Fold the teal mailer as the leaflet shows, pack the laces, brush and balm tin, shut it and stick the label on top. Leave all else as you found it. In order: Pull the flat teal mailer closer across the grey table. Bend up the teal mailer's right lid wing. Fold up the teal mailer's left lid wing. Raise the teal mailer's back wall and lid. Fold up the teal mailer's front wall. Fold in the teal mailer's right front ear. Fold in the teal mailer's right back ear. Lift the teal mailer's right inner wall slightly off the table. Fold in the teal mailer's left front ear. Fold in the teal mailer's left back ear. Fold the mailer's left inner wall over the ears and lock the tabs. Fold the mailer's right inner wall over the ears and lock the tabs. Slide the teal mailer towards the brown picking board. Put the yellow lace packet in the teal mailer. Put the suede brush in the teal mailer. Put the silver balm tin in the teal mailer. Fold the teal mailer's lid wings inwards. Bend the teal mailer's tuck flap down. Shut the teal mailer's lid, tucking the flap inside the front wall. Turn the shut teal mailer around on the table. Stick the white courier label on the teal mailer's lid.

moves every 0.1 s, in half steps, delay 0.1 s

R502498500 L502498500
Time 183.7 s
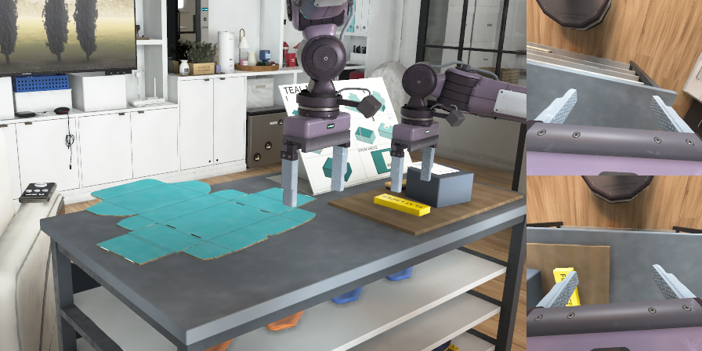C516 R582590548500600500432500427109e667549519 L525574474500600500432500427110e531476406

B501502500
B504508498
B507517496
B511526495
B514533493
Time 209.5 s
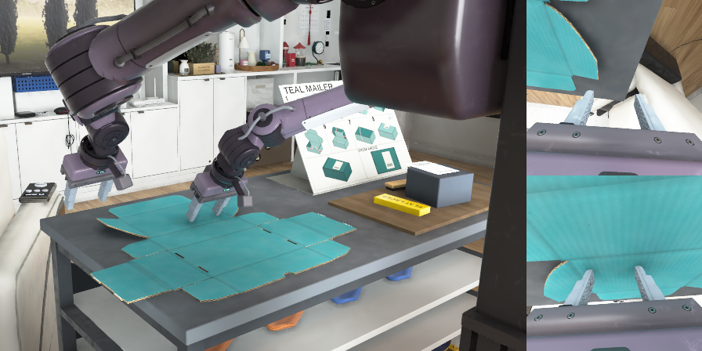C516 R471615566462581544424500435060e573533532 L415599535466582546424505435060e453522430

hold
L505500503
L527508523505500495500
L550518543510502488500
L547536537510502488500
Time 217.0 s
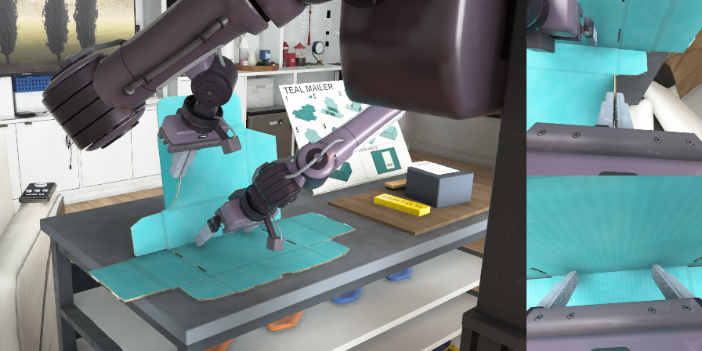C516 R484615535452567557424500435109e583533536 L464577515465584542423500436003e456529419

hold
hold
R508518498497498496460 L475492528505496505540
R508518498497498496460 L454492555505496505540
R504518501497500496460 L454492555507498505540
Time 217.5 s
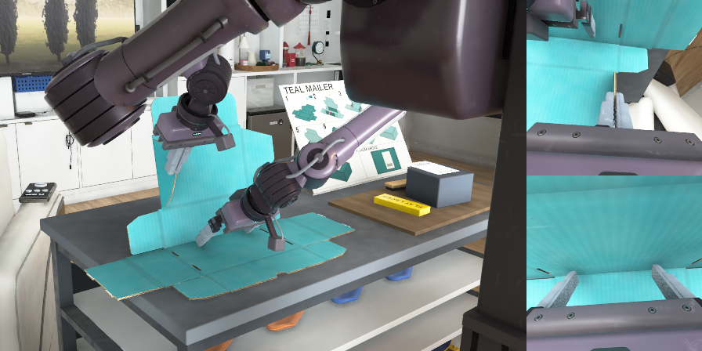C516 R485615535451567557424500435109e583533536 L460577520464584541423499436002e456529421

R504518499497500496460 L464494542507498503540
R507518496497500496460 L475494528507498503540
R512512498497498496471 L492504512505500503540
R527488492497490495500 L507498496502498502540
R541462489497482495500 L520490488500500500540
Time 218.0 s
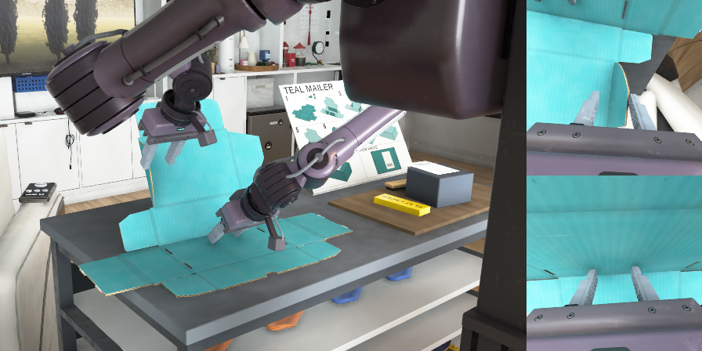C516 R486615535452567556425500434049e583533536 L453576528463582544424500435051e455526425

R541454489497474495500e551462540 L532492485498500498540e503502505
R544470485496466493500 L538502484497500496537
R541482483496464493500 L538508486497500495500
R539488484498466492500 L536514486497500495500
R537490482498466492500 L534514489497500495500
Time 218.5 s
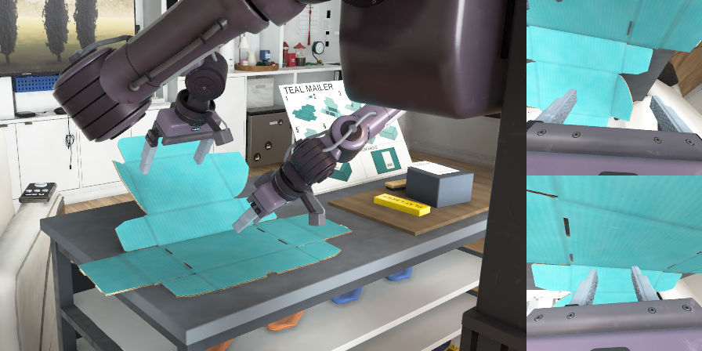C516 R496607532444572541443502418049e597524545 L461576525465584542424501435110e456528425

R540492477498464492500e535464519 L532514487497500495500
R541490471499464494500e534462517 L532514487497500495500
R544490466499466494500e533468511 L534514489495500495500
R545492462498466492500 L533516491495500497500
R544494458498464492500 L531522493495500497500
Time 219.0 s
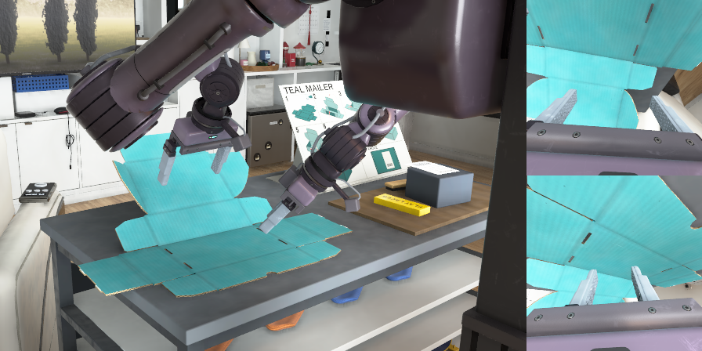C516 R508604524438576518477504403049e608514550 L470581522470587539424502435110e460532427

R544494458496464493500 L528526496495500495500
R546494458496466493500 L522528499495500497500
R544492458498466492500e519476504 L519528502493500497500
R546494456498466492500e515476505 L515530503493500497500
R546494458498466492500e517478503 L512530508493500497500
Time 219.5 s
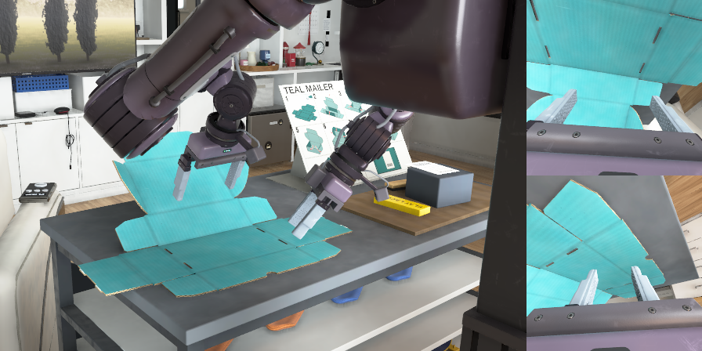C516 R521603512442581496511503401049e617507551 L477589522472590534424501435110e463534430

R546494456498464492500e515482501 L512532508494500499500
R544494456498464492500e509484502 L512530508496500499500
R542498457498466492500e501486504 L509530506496500499500
R530504457499466494500e483492506 L509530506493500497500
R515512456499464494500 L512532508493500497500
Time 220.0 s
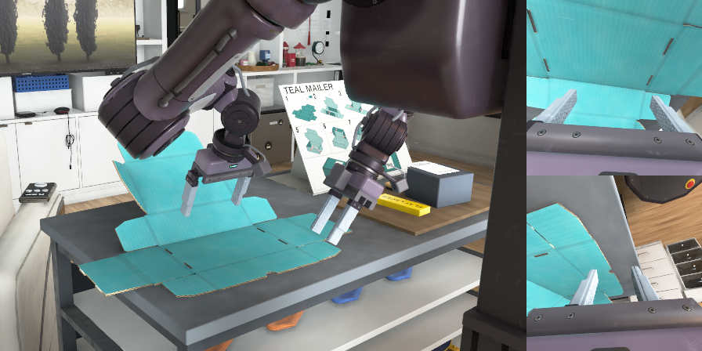C516 R533602501452585476543499410049e620502552 L480598525473592528424498435110e467536435

R501524455498464492500 L510532508494500499500
R491528457498468492500 L510528508496500499500
R492518471499482494500 L507516503498500498500
R498504488500494498500
L501498496
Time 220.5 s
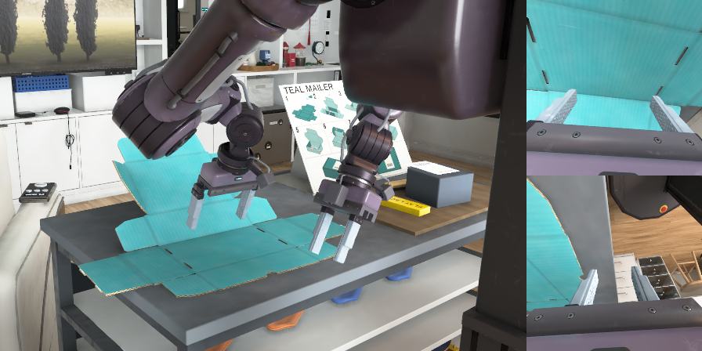C516 R532607491465586464565495424049e608505553 L482605527475594524424496435110e470537439

hold
hold
hold
R498500498
R498502498 L497498496
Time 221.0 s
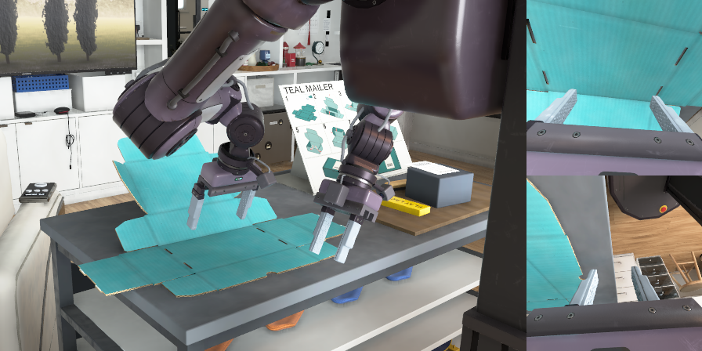C516 R533607492465586464565495424049e608505553 L482605527475594524424496435110e470537439

hold
hold
hold
R471520496500510500500 L484534512500510500500e489486506
R445542493500518500500 L470564523500518500500e488480511
R458544493500514500500 L473558516500514500500
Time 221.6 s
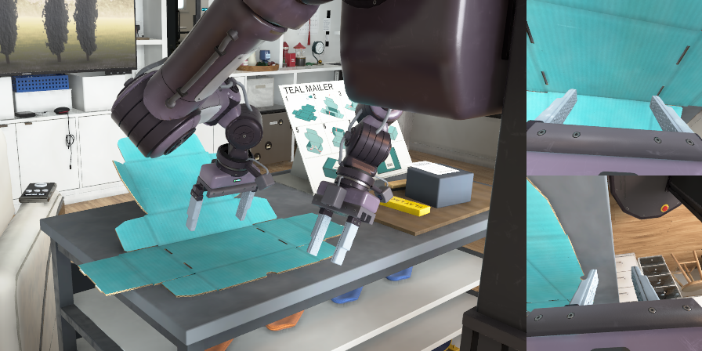C516 R530609491463586465562495422049e605507553 L481608528475594524422496437110e469535439

R483534497 L491538506
R497516505 L502522500
R496504509 L503520495
R491504516 L503522495
R488502521
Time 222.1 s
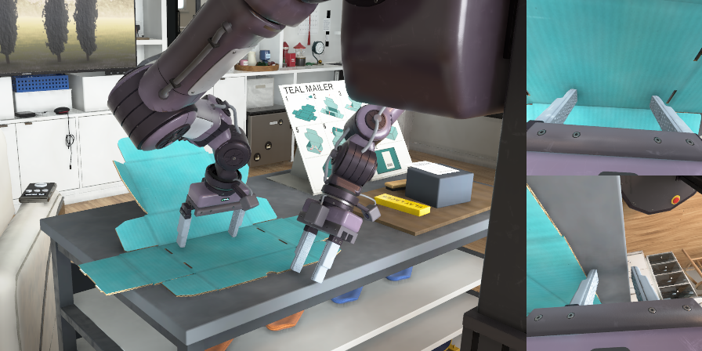C516 R524616491461586467558495418048e600512551 L477616531478593528419498442109e468534440

R488496521
R491488514
R495476507
R492466510
R489458517e502470510
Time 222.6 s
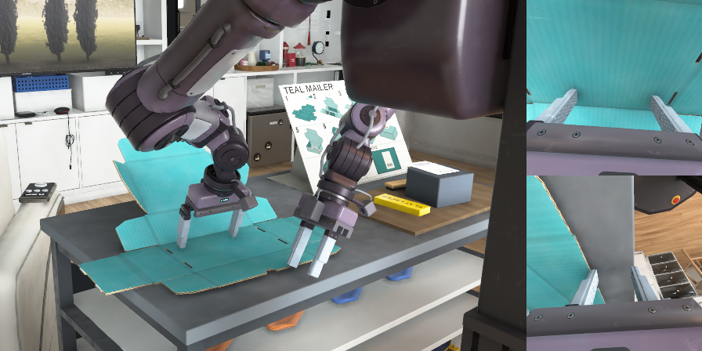C516 R522614494462586467558494418048e600511552 L477616531479594528418499442109e468534439

R483454524
R476454530 L502518491
R476458532
R491468514
R505482495505500503500
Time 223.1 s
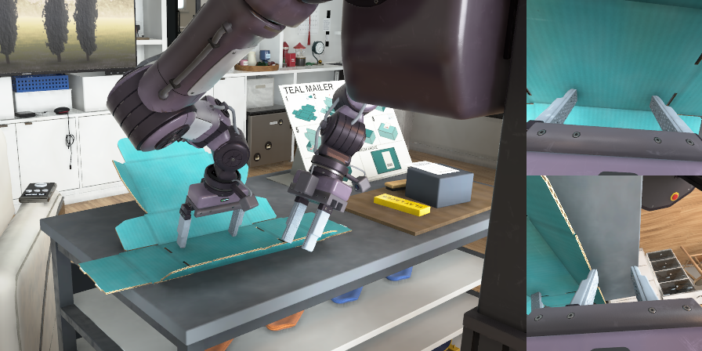C516 R519603498462586466558493419048e601504554 L477616532479593529419499442109e468534440

R506494507515500511500
R500508531524500517500
R500528539526500519500
R503546532526500519500e511522494
R503552522519500514500
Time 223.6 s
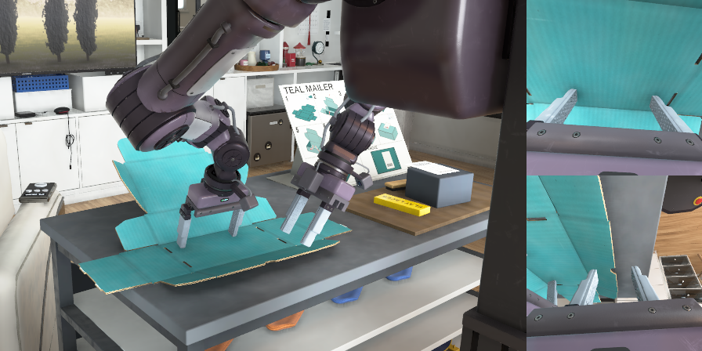C516 R519603502454586478558509419049e606504553 L477616532479593529419499442109e468534439

R498550511512500508500
R492530510507500505500
R489504515505500503500
R491480514509500506500
R494464511514500509500
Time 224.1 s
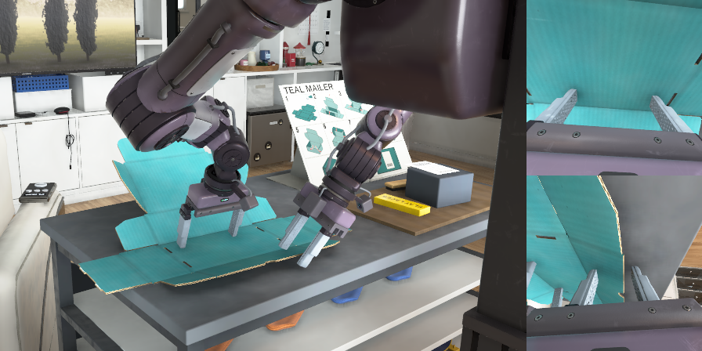C516 R518614508446584489556526421049e605510552 L477616532479593529419499442109e468534439

R491462514508500507500
R484464522498500500500
R473462528
R466460532498502498500e486470509
R465464540495502497500
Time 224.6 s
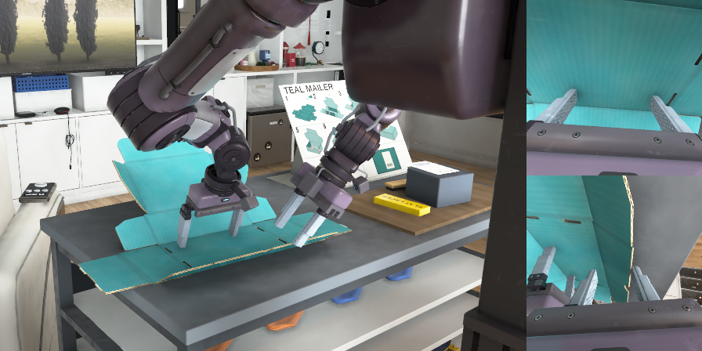C516 R516604512444582492556531423050e608505553 L477616532478593529419499441109e468534439

R471470549491502494500
R477488556486502491500
R482504563485502489500
R488520560485500489500
R489530557488500490500
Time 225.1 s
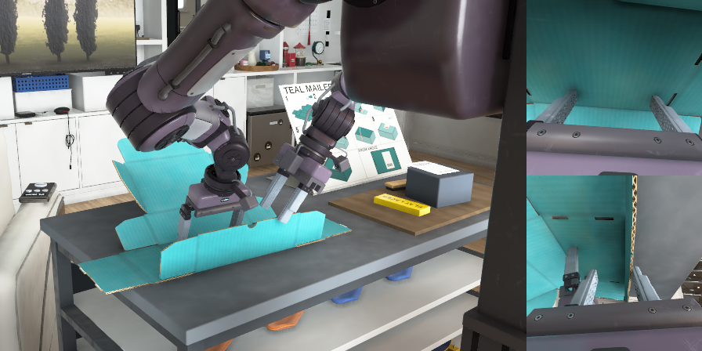C516 R509599524450585483557518420050e604499555 L477616532479593529419499442109e468534439

R491536547
R493536536500502498500
R497536525e477512497
R499530516
R503504504
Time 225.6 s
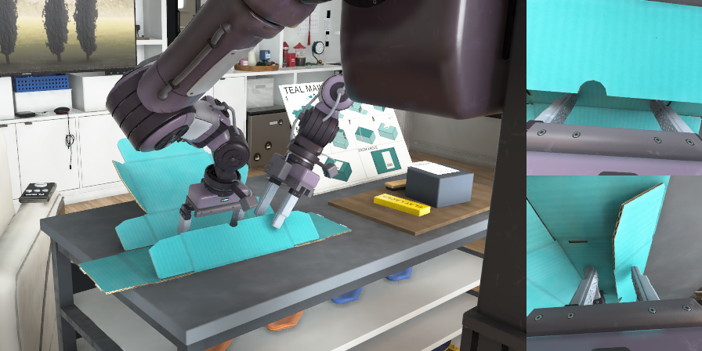C516 R507606534453586478557510419049e599502554 L477616532479593529419499442109e468534439

R509484492
R517470474509500502500 L502518489495502503500
R522464459514500509500 L502516489496502501500
R528474449515500511500 L502516489496502501500
R535486450515500511500 L502514489498502498500
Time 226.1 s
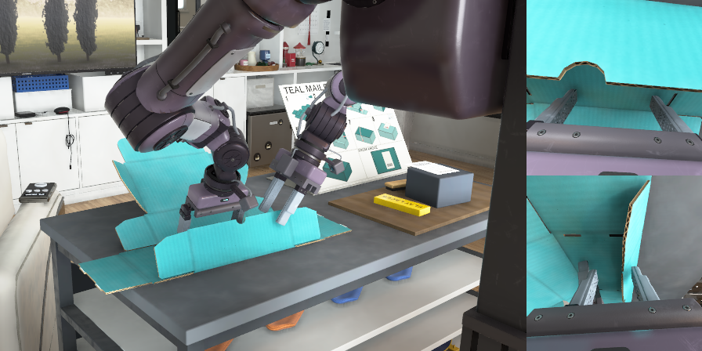C516 R510602530451585482557516420049e604500555 L477616532479593529419500442109e468534439

R542480455515500511500e544494497
R551464459514500509500
R561452459512500508500
R564454456509500506500
R541472471
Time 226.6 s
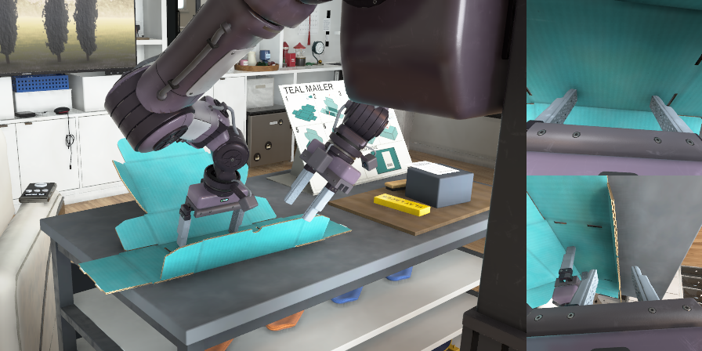C516 R523594518443582494555532423049e620497553 L477616532479593529419500442109e468534439

hold
R498500498
hold
R500502500498502500460
R509506504492510502460
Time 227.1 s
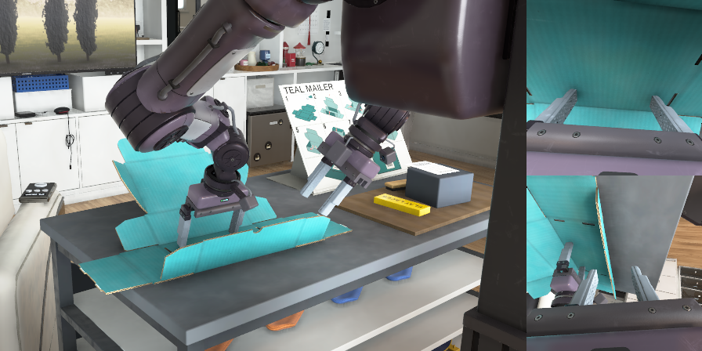C516 R528590514442581495554534423049e626496551 L477616531479594529419500442109e468534439

R518512508484520501460
R523516512480524502460e535512482
R523516512480526502470e535512482
R521514512480526502500
R519514512480524502500
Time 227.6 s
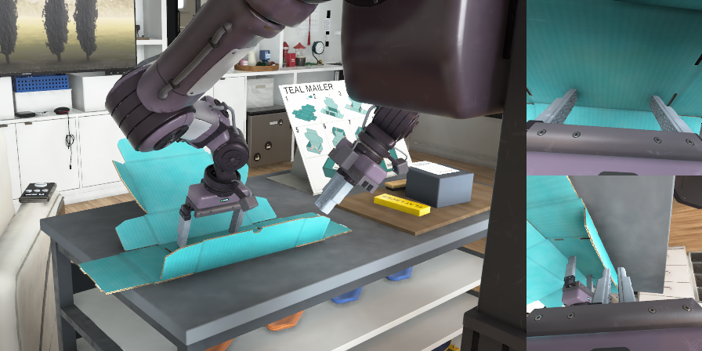C516 R532593517440580494541525412009e634498548 L477616531479594529419500442109e468534439

R519518512480524502500
R519522512480526502500
R515534515480526502500
R508550517482522502500
R493568516488514500500
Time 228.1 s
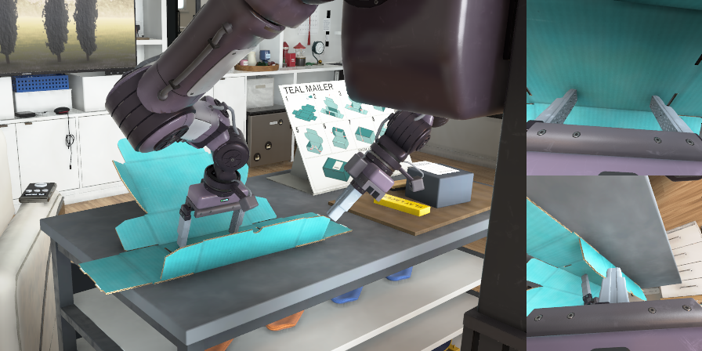C516 R538600521437577494515505401000e639500545 L477616531479593529419500442109e468535439

R479572517
R472534534e462514514
R472490553e480488512
R466472552
R457474538
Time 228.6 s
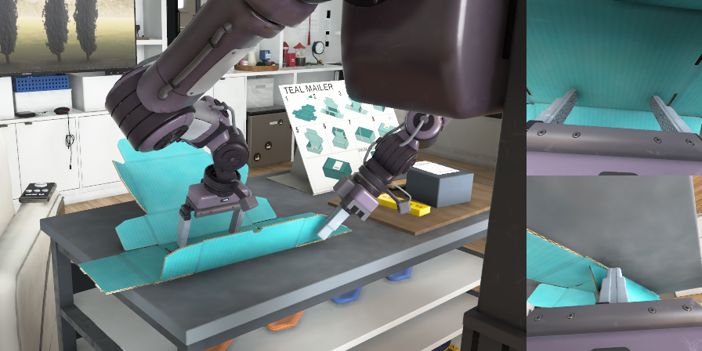C516 R533611530436576494509500400000e630505548 L477616531479594529419500442109e468534439

R445476522
R438480509
R439486490
R441492473
R451498461e452514506
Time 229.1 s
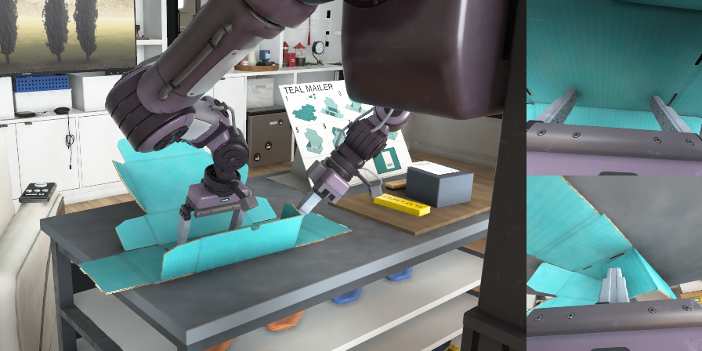C516 R519606535436577494510500400000e621505551 L477616531479594529419500442109e468535439

R464504456e458516503
R476508456e469518500
R487510458e479518498
R497510466e487514497
R500506482e493508497
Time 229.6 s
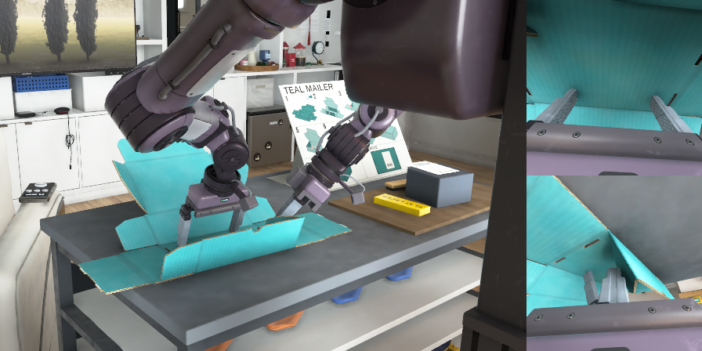C516 R510607525436577494509500400000e612509551 L477616531479594529419500442109e468535439

R505496513e504494501
R511486545e517480505
R531488559e537474502
R547494560e547476498
R555504568e544480495
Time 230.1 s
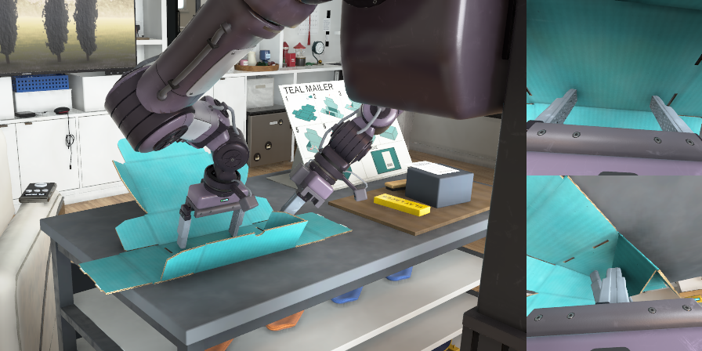C516 R512606529436576494509500400000e616507552 L477616531479594529419500442109e468534439

R550512582e534484495
R529518590e508496498
R508520596e486504503
R492518598e469508507
R479516596e455514507
